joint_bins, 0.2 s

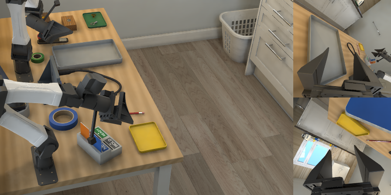R joints 6 -40 149 12 91 -41, 356 -302 132, 86 6 -51, -39 72 -57, 68. L joints -65 0 142 71 22 94, 290 379 129, 75 -58 -32, -31 -73 60, 75. Camera -40 -1562 1283, 28 74 -62, 95 -31 5

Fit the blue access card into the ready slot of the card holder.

140 126 111 153 156 162 214 128 128 128 128 128 128 255
